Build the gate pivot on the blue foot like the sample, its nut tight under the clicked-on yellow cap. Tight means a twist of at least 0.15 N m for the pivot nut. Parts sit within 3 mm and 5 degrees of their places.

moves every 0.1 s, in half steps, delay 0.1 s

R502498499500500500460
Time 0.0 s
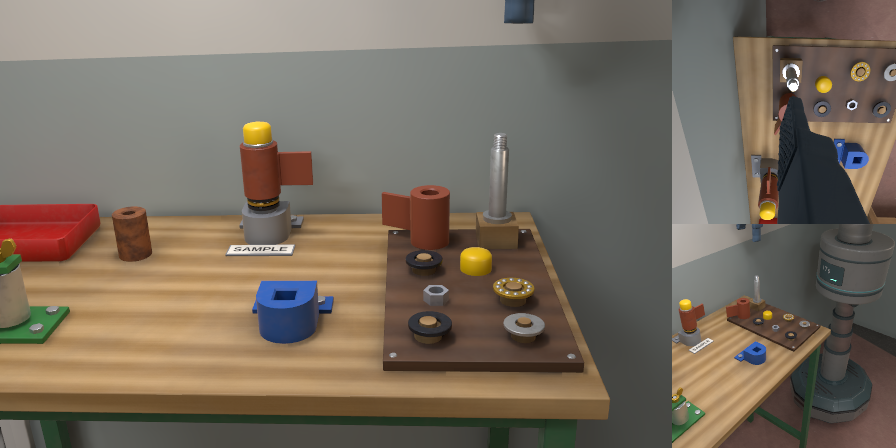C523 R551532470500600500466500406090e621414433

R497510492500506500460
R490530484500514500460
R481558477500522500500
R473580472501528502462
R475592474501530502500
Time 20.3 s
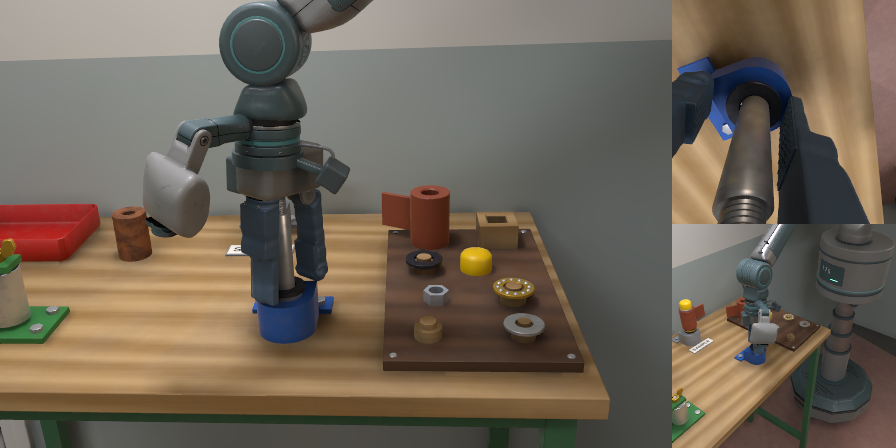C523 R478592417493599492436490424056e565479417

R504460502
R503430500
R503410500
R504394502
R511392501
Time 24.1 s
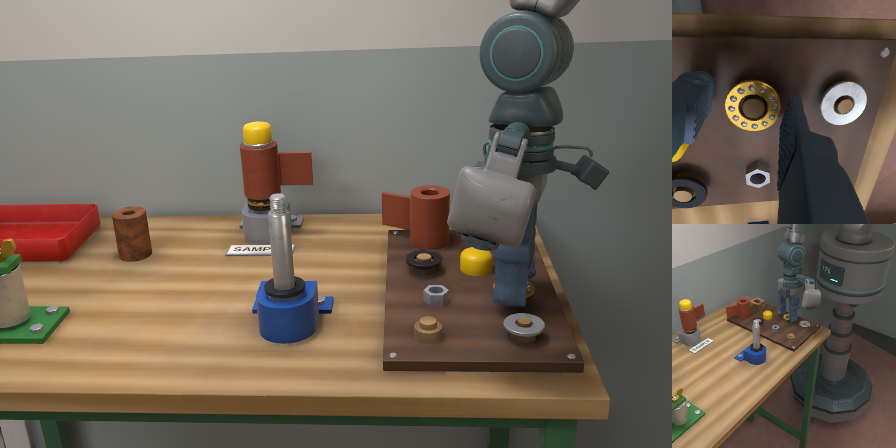C523 R541598421496599490466489407056e581446423

R503498503500500500460
R504498505500500500460
R503498503500500500460
R503498503500500500490
R503496501500500500490
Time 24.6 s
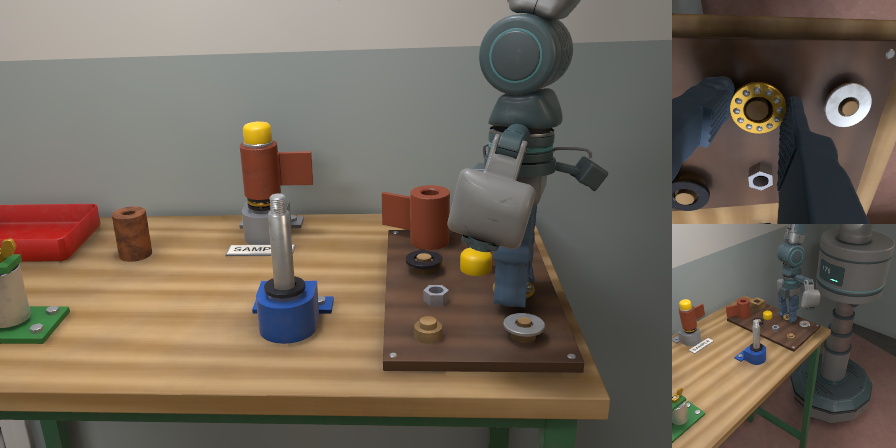C523 R541598422496599490466490406041e581446423

R503496501500500500490
R502498499
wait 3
R503480501
R498460501
R476440499500494500500
R453430495500488500500
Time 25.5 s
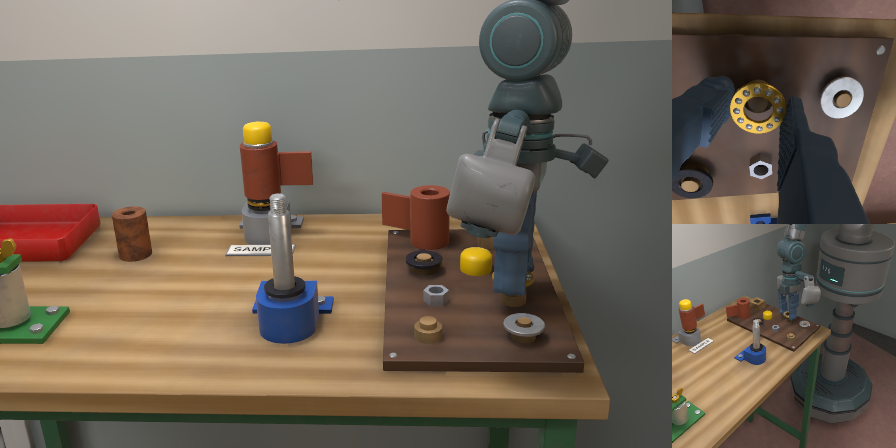C523 R541593422496599490466490406041e582444423

R430428495500482500500
R417432493500478500500
R410436492500476500500
R409442491500476500500
R408446491498476500500
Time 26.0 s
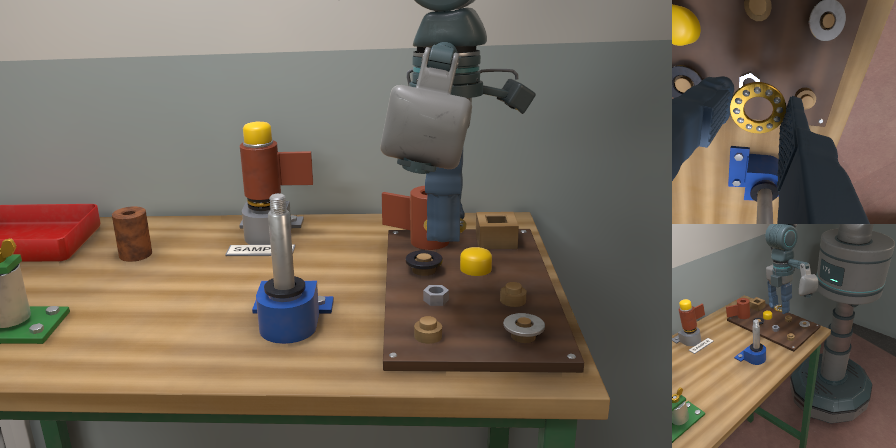C523 R521577420499600490483490402041e585440420

R405450492498476502500
R402452492500476502500
R403456492500474502500
R406462492500474502500
R410472493500478502500
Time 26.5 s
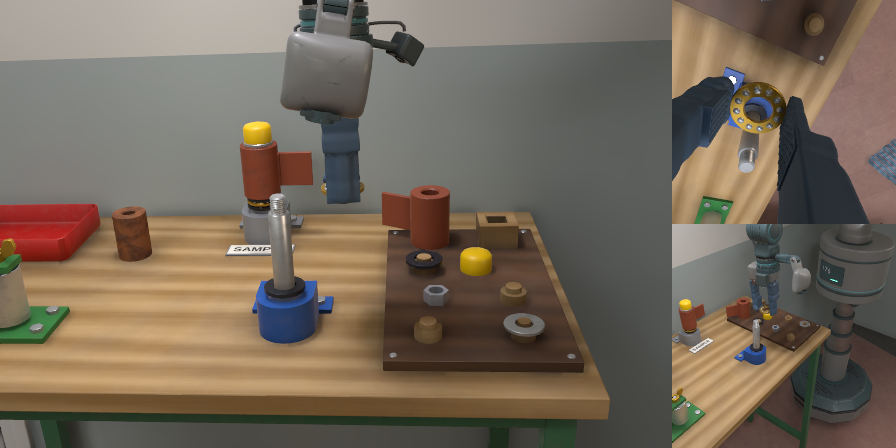C523 R496565417501599490506490401041e578450418

R432490494500484502500
R456508498500488502500
R480518500
R494518501
R502516500
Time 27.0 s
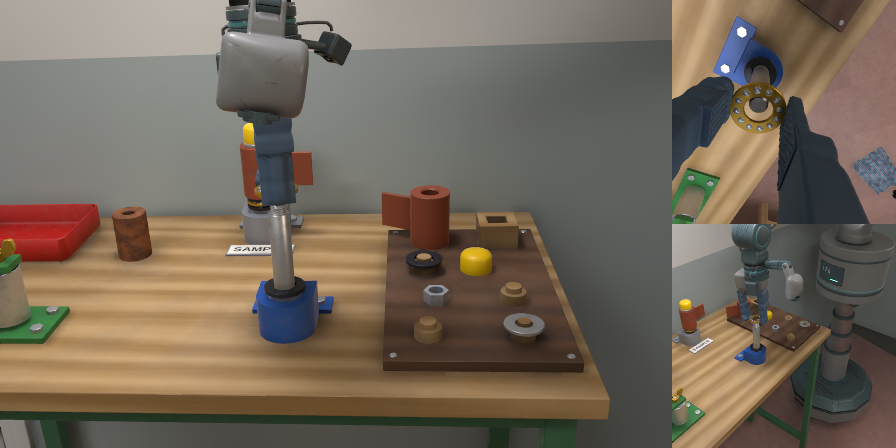C523 R482566416502599490517490402041e570464417

R504514501
R504510501
hold
hold
hold
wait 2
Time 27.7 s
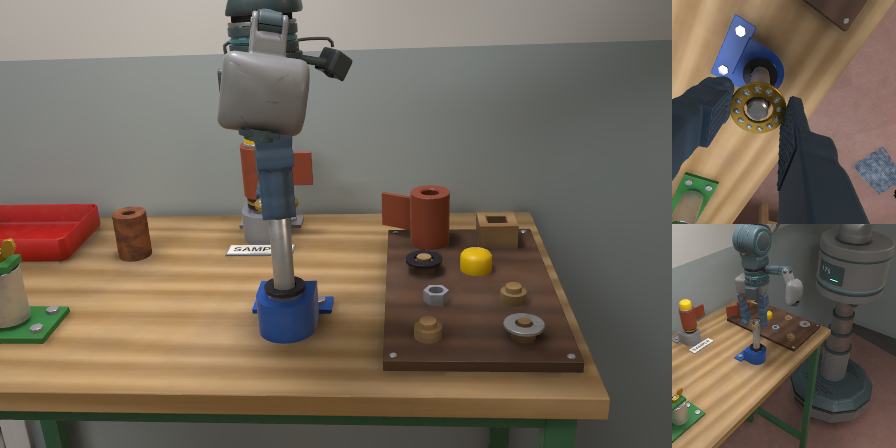C523 R482569416502599490517490402041e569466417

R504496503
hold
hold
R504496501
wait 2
R506500503
R506506503
R506508503
R504508501
R504506501
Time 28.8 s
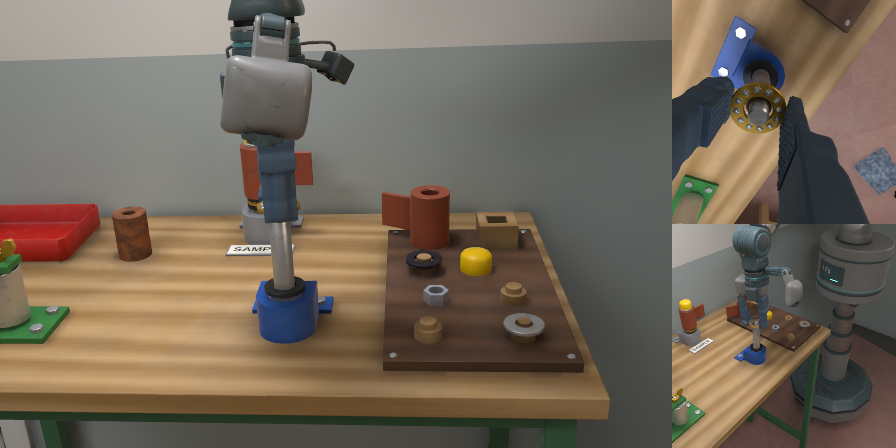C523 R483570417502599490517490402041e569466418

R504508501
R504514503
R504522503
R504534503
R504544501
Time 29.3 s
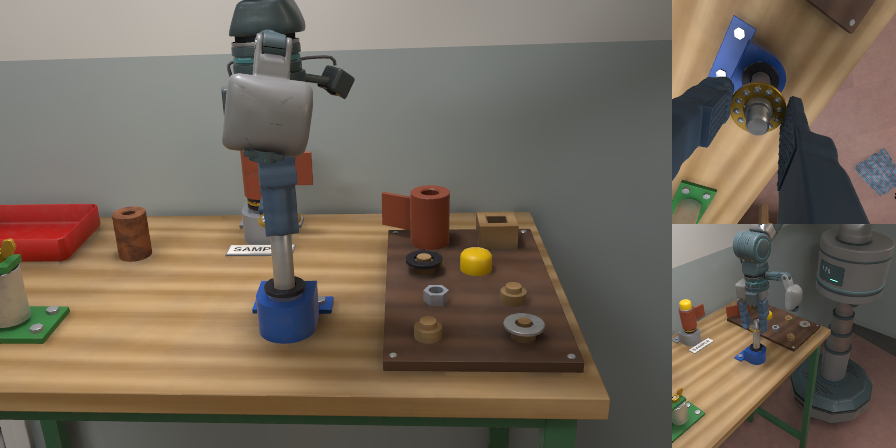C523 R483574416502599490517490402041e568469418

R504550501
R504548501
R504542503
R504532503
R504522503
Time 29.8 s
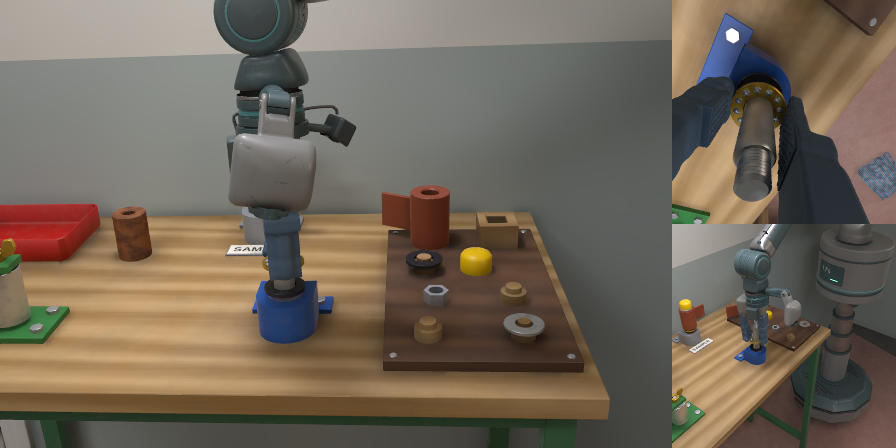C523 R483586416502599490517490402041e566476418

R504512501500500500514
R504504499
R505500497
hold
hold
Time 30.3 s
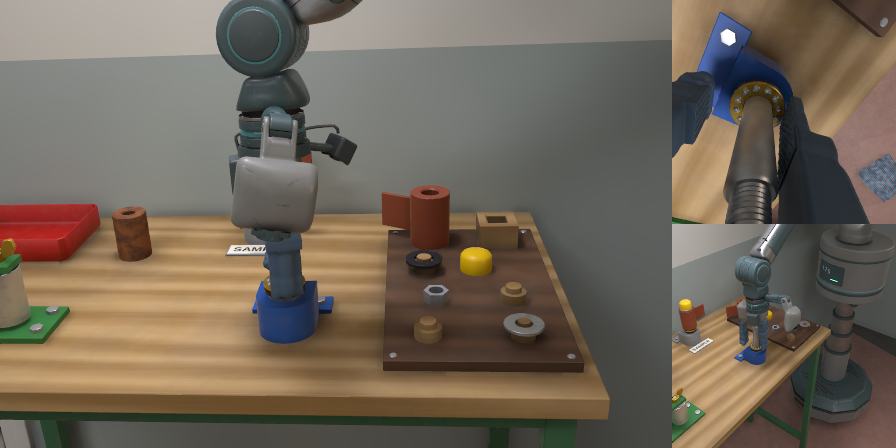C523 R483590416502599490517490402056e565479418

R504496501
hold
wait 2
R504478501
R504456503
R502422502
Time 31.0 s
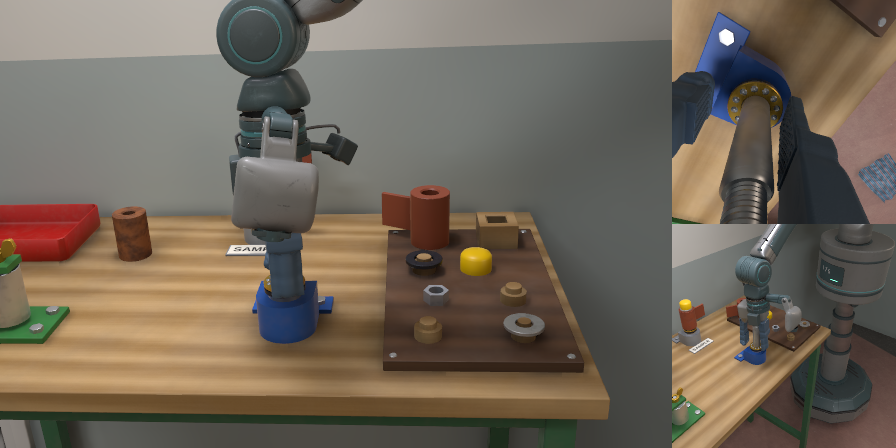C523 R483589416502599490517490402056e565478418

R504402503
R508394503500498500500
R519404509500494500500
R545436527500488500500
R572470544500480498500
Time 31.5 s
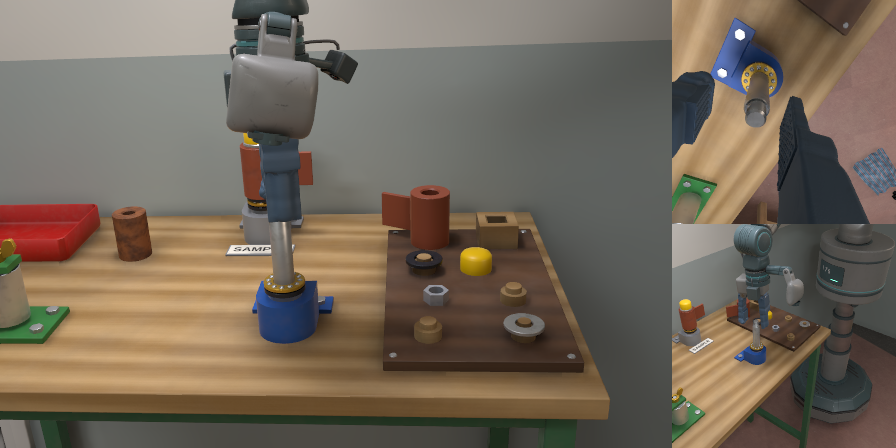C523 R484567417501599490519490402056e570463418

R591506556498476498500
R595528559498474500500
R594546557500474500500
R590552553501474498500
R586560550501476498500
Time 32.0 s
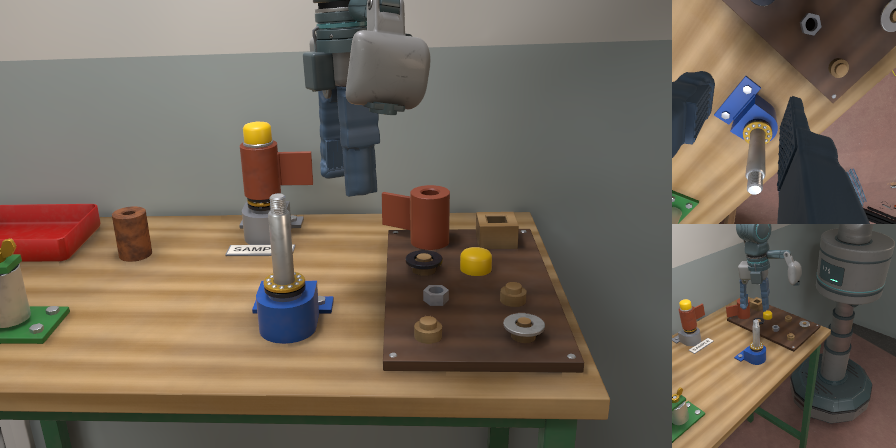C523 R505569430503599490538489408056e579449424

R581564549501478498500
R572568544501480498500
R558568536502484501500
R538560522502490501500
R521544511500494500500
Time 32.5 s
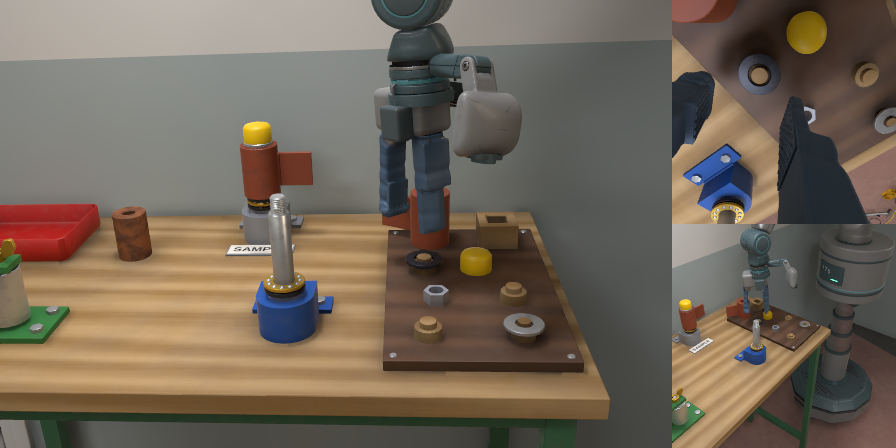C523 R523586441506599491555489417056e580450432

R508522503
hold
hold
hold
hold
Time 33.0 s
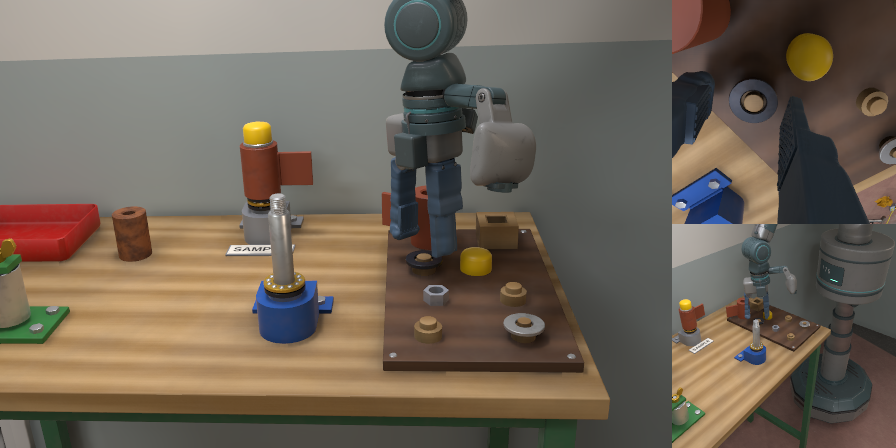C523 R526593443506599491557489419056e579453434

hold
R501498498
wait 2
R500498500
hold
R503500499
R501510498
R499520497
